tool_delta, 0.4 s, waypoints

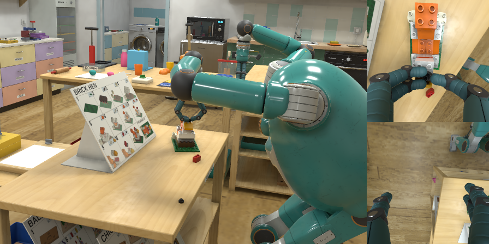R 271 307 1776, 0 100 -1, -13 -1 -99, 126, tips 0 -75 146, 12 74 147, -12 74 147. L 45 419 1471, 0 100 2, 99 0 12, 5, tips 0 13 129, 12 -9 130, -12 -10 130. Base. Camera 1251, 1 28 96, 100 -5 0

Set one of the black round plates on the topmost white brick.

R500500500501500500500 L498501498500499500495t500498499i500503499m500501500 B500500500
